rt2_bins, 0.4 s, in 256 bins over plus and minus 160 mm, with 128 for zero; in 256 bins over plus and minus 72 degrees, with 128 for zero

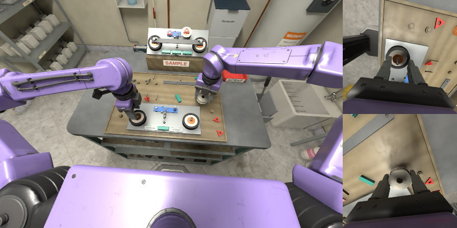R 482 -124 63, 0 0 -100, -32 -95 0, 54. L 364 178 95, 0 0 -100, 100 0 0, 43. Base. Head 4 61. Camera 115 4 545, 48 3 -88, 7 -100 0

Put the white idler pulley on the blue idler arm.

0 98 192 144 128 129 114 134 186 165 118 128 128 128 129 128 128 128 128 128
